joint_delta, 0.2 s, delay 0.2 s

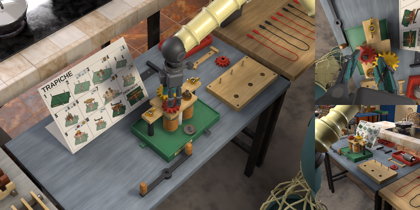R joints 126 2 62 92 -52 -67 21, 666 220 200, 0 0 -100, 79 -61 0, 52. Torso joints 583. Base. Camera 43 1128 1407, 40 -52 -75, -80 -61 0

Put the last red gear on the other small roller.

R514582501552482480431500
